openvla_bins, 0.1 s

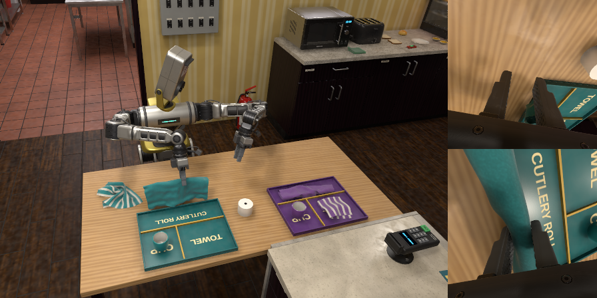R -183 149 1577, 8 96 26, 29 23 -93, 23. L 67 43 1714, -27 92 30, 36 38 -85, 28. Base. Camera 1178, 4 -81 -58

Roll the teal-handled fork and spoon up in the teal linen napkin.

128 129 128 128 128 129 43 128 128 128 128 128 128 65 128 128 128
